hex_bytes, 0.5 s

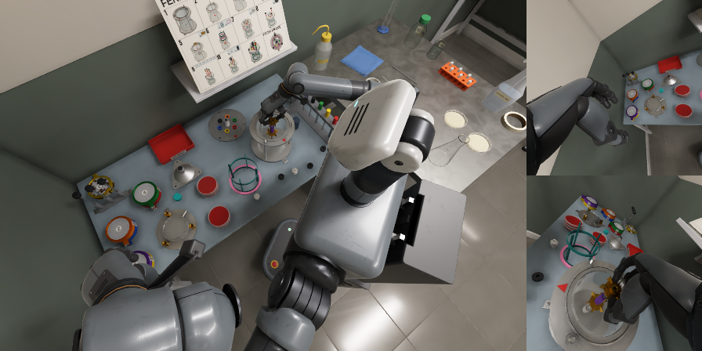R 20 854 623, 2 100 -5, -96 0 -29, 17, tips 17 22 108, 26 69 109, 6 44 71, -13 40 64. L -206 437 12, 0 100 0, 90 0 -43, 59, tips 17 -9 124, 27 -84 125, 6 -85 125, -16 -86 121. Base. Camera 1043, -2 92 40, 100 2 0

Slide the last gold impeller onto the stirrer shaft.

7CF803A8185B9E1803F96800800800800800800800800800800800800800800800800800800608800800800800800800800800800800800800800800800
